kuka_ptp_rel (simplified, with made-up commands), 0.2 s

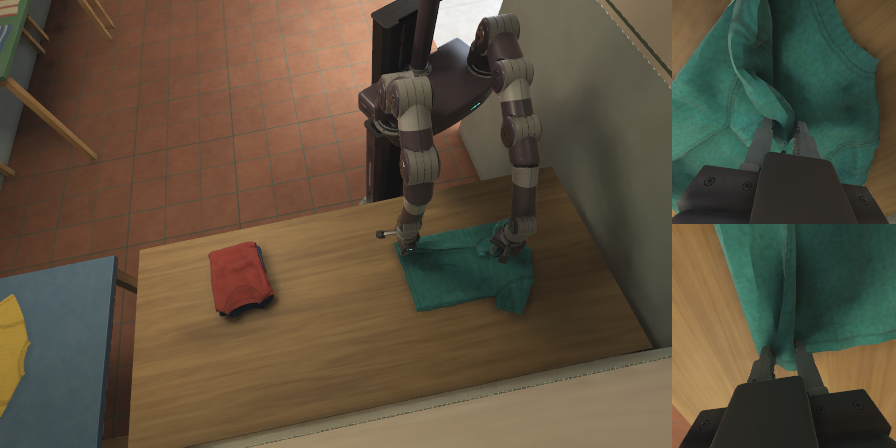R joints 27 51 57 74 -2 -2 -92, 317 -319 829, 0 0 -100, 92 -40 0, 30. L joints -28 96 4 35 0 43 133, 530 -60 838, 2 -1 -100, 96 27 2, 30. Torso joints 886. Base. Camera 641 -725 2073, -40 19 -90, 56 83 -7

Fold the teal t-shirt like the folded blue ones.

R: PTP_REL {A1 -0.17, A2 1.94, A3 -4.43, A4 1.55, A5 -0.79, A6 0.92, A7 0.97}
L: PTP_REL {A1 0.73, A2 -1.69, A3 0.50, A4 2.82, A5 -0.31, A6 -3.62, A7 -0.49}
SET_torso({t1 -2.0})
